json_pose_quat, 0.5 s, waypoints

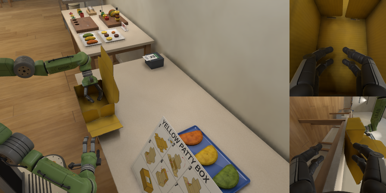R 449 -266 795, 33 92 -21, 3 22 98, 79, tips 18 -48 147, 18 47 147, -18 47 147, -18 -48 147. L 550 33 828, 2 -56 -83, -100 -4 0, 23, tips 18 20 146, 18 -19 147, -18 -19 146, -18 21 147. Base. Camera 428 -913 1618, 33 69 -65, 90 -44 0
{"right": {"position": [0.449, -0.266, 0.795], "rotation": [0.121, 0.115, 0.771, 0.615], "gripper": 0.079, "thumb": [0.018, -0.048, 0.147], "index": [0.018, 0.047, 0.147], "middle": [-0.018, 0.047, 0.147], "ring": [-0.018, -0.048, 0.147]}, "left": {"position": [0.550, 0.033, 0.828], "rotation": [0.203, 0.689, -0.664, 0.209], "gripper": 0.023, "thumb": [0.018, 0.020, 0.146], "index": [0.018, -0.019, 0.147], "middle": [-0.018, -0.019, 0.146], "ring": [-0.018, 0.021, 0.147]}, "base": [0.000, 0.000, 0.000]}

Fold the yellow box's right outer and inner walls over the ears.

{"right": {"position": [0.460, -0.224, 0.853], "rotation": [0.030, -0.018, 0.836, 0.548], "gripper": 0.080, "index": [0.018, 0.048, 0.147], "middle": [-0.018, 0.048, 0.146]}, "left": {"position": [0.547, 0.033, 0.813], "rotation": [0.205, 0.686, -0.666, 0.209], "thumb": [0.018, 0.019, 0.146], "index": [0.018, -0.019, 0.146], "middle": [-0.018, -0.024, 0.148], "ring": [-0.018, 0.016, 0.148]}}
